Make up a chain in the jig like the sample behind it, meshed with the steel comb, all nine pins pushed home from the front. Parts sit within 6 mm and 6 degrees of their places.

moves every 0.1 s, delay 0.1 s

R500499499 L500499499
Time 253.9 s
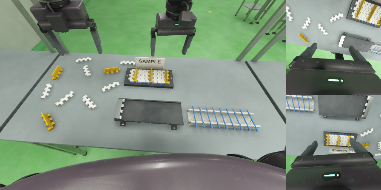C555 R524567344500600500400500492110e574491285 L450557331500600500600500508110e416486262

R500497498 L500497499
R500492498e498493502 L500492498e501493503
R500485499e498485502 L500485498e501485503
R500479499e498481502 L501479498e502480503
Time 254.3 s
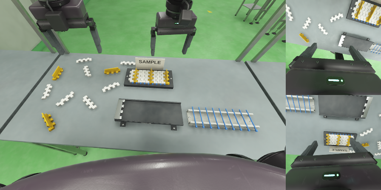C555 R524567344500600500400500492110e574492285 L450556331500600500600500508110e416487261

R501475498e497479501 L501475498e504479502
R501475498e497479501 L500475499e504479502
R500477499e497480501 L500477499e504480502
R500479499e497481502 L500479499e503480503
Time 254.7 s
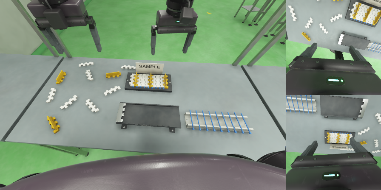C555 R524565344500600500400500492110e573492284 L450555331500600500600500508110e416487261

R500480499e498481502 L500481499e501481503
R500480499e498481502 L500480499e501481503
R500480499e498481502 L500480498e502481503
R500480499e498481502 L501480498e502481503
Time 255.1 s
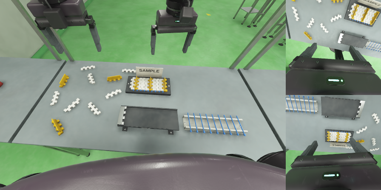C555 R524565344500600500400500492110e573492284 L450555331500600500600500508110e417487261

R500481498e498481502 L501480499e502481503
R501484498e499482503 L500483499e500482504
R501489499e500487504 L500490498e498486504
hold
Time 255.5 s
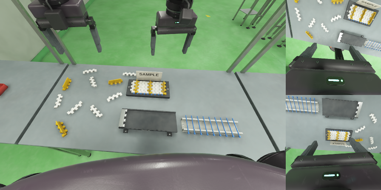C555 R524566344500600500400500491110e573492284 L450556331500600500600500508110e416487261

hold
hold
hold
hold
R502500497500499500460 L500506499500502500460
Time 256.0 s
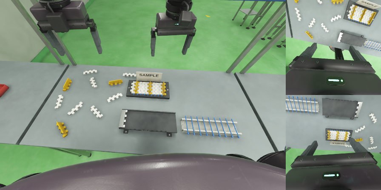C555 R524567344500600500400500492110e574491285 L450557331500600500600500508110e416486261

R505502497500497500460 L500516501500506500460
R512507497500493500460 L501532503500514500460
R519511496500489500460 L502546505500522500460
R528515495500484500460 L502553507500529500460
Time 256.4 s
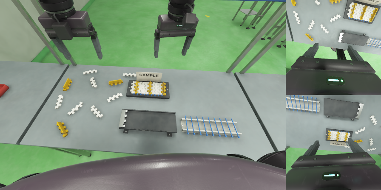C555 R527568343500600500401500486090e576492285 L450565332500600500600500497092e413489265

R534518493500480500460 L503554509501533500472e490525527
R536520492500479500460 L503554508501535500500e489532531
R536520492500479500460e527512495 L502554508500535500500e492534530
R536520492500479500460 L501555509500535500500e496535529
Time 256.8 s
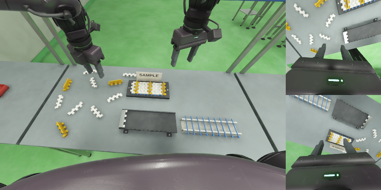C555 R540577341500600500409500459059e587494281 L451589336500600500587500450049e408500275

R536521492500479500500e527516495 L502555509501536499500e498536527
R536520492500478500500e527519495 L502554509501536499500e499538525
R536520492500478499500e524518494 L501554509501535500500e502540524
R536520492501479499500e523520494 L501555509501535500500e505541522
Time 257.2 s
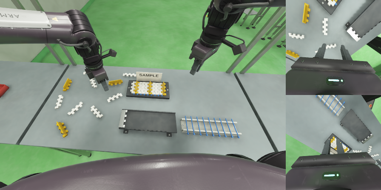C555 R557586338499600500428499431019e601502277 L451614340500600500548499412049e406516287

R536520493500479500500e522520492 L502553509501535500500e508538519
R536520492500478500500e519518491 L502544508501536500500e510532516
R535520492500478499500e519521491 L501534508500536500500e510526513
R534519492500479499500e520526492 L501523509500535500500e510521510
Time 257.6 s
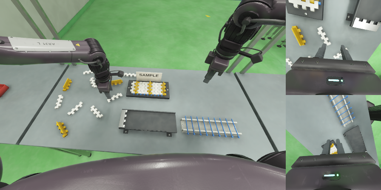C555 R573596335499600500454499411019e612511272 L452638345500600500495500400049e409532295

R534519492500480500500e518527491 L501517509501535500500e511515508
R529516493500482500500e514522492 L501515509501536500500e510514507
R522512495500486499500e509517495 L501516508500535500500e511514508
R512507497500492499500 L500516508500531499500e510514506
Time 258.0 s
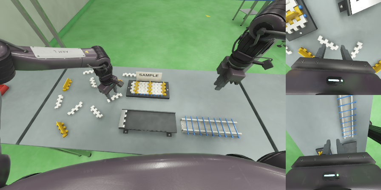C555 R588604332499600500483499401019e620523267 L453647349500600500444500417049e412539298

R504502498500496499500 L500515506500526499500e509514505
R500499498 L499510503501517500500e510508504
L500505501501509500500
R500499498
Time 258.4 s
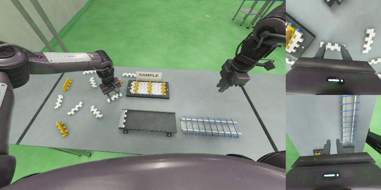C555 R591607331500600499491499400019e622525265 L453653352500600499417500445049e416544300

hold
hold
hold
hold
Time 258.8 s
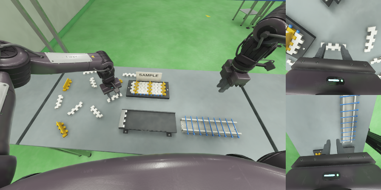C555 R592607331500600500491500400019e622525265 L453654353500600500415500447049e416544300

hold
R499498498 L498499498
R498497497 L498499497
hold
hold
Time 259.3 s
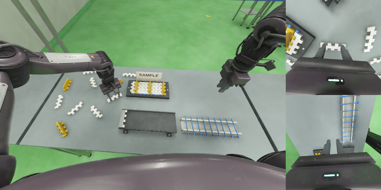C555 R591606331500600500491500400019e622525265 L453654352500600500415500447049e416544300

L499499499
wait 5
L498501500
L498505502e505509502
L499511501e503517502
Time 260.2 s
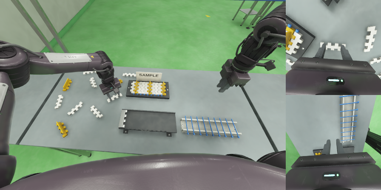C555 R591606331500600500491500400019e622525265 L453654353500600500415500447049e416544300

L499516499
L498518499
L499517499
L500512498
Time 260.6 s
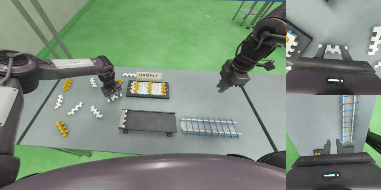C555 R591607331500600500491500400019e622525265 L453662353500600500415500447049e417550301

L499507498
L499502499
hold
L500499499500500500485
hold
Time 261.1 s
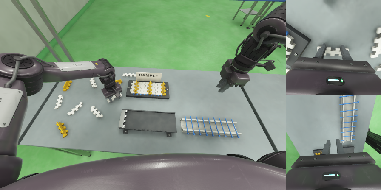C555 R591607331500600500491500400019e622526265 L453665353500600500415500447049e418553301

hold
hold
hold
hold
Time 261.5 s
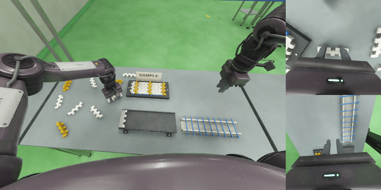C555 R591607331500600500491500400019e622526265 L453665353500600500415500447044e418553301

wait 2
L501495496500498500500
L504489492500496500500
L511479483500490501500
L519470473499483501500
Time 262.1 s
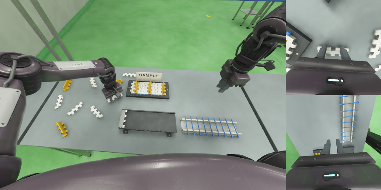C555 R591607331500600499491500400019e622526265 L454663352500600500417500445044e417552301

L527467463499478501500
L532469458499474501500
L533479456498473501500e502498501
Re498499503 L532490456498472500500e507503503
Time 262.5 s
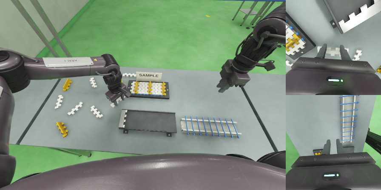C555 R591607331500600500491500400019e622526265 L466649337499600499439498421044e412547299

L533496456498472500500e511502505
R499499499e498497503 L532499458498474500500e517501507
Re499500502 L526501465499478500500e515505506
L520502473499483500500
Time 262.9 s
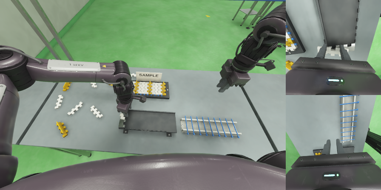C555 R591606331500600499491500400019e622525266 L480646319499600496476496403044e417547301

L511503484499490500500
L503505493499496500500
hold
L499501499
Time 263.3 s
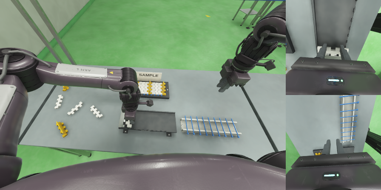C555 R591606331500600500491500400019e621525266 L486648311499600495493495400044e420550302

hold
hold
hold
hold
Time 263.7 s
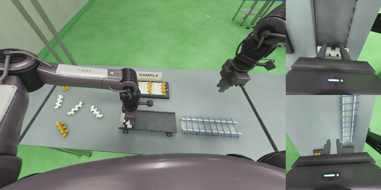C555 R591606331500600500491500400019e622526266 L486648311499600494493494400044e420550302

hold
L499502500
L499504501501500500500
L499504501
L498504501
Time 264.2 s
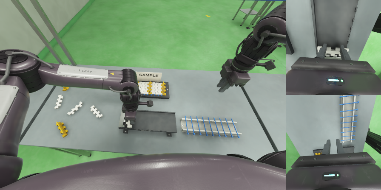C555 R591606331500600500491500400019e622526266 L486650312499600495493495400044e420551302

L498504501
L499504501501500499500
L499504500503500499500
L499504499504500499500
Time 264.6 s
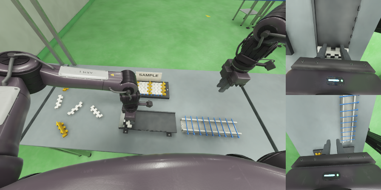C555 R591606331500600500491500400019e622525266 L486652312500600496493496400044e420552302

L497503499503500500500
L496501499
L494500500501500500500
L492500499
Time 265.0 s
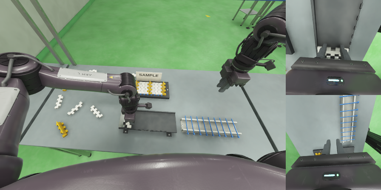C555 R591606331500600500491500400019e622525266 L485653312500600500493500400044e419552302

L492499499
L494499499
hold
hold
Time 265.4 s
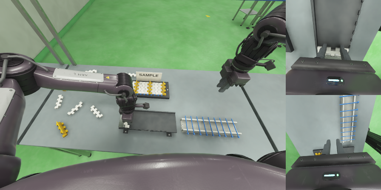C555 R591606331500600500491500400019e622525266 L482653313500600500493500400044e416552301

hold
hold
L499500499500500500510
L499500499500500500506
hold
